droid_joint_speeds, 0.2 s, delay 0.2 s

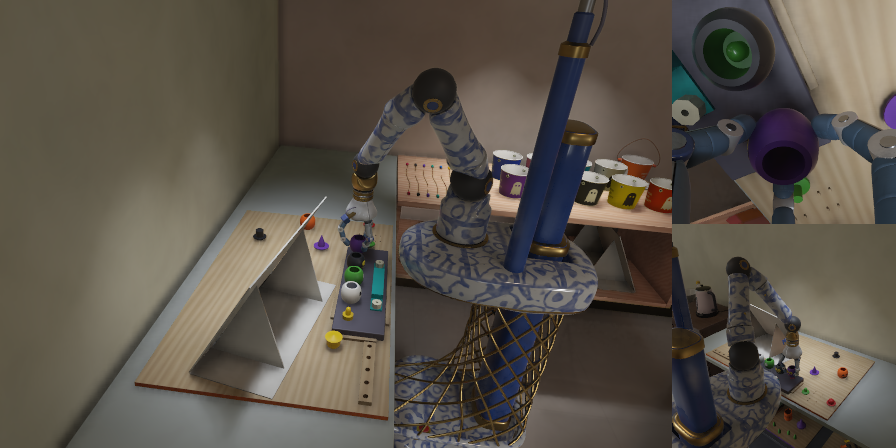R joints -55 37 -63 141 60 38 -1, 351 -5 79, 0 0 -100, 55 -83 0, 48, tips 0 -32 146, 28 16 146, -27 15 146. Torso joints 555. Base. Camera 309 1219 787, 8 -88 -47, -99 -12 6

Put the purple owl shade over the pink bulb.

[0.11, 0.05, 0.14, 0.00, 0.14, -0.06, -0.12, 0.77, 0.000, 0.000, 0.000, 0.000, 0.000, 0.000, 0.000, 0.000, 0.000, 0.000, 0.000, 0.000, 0.00]
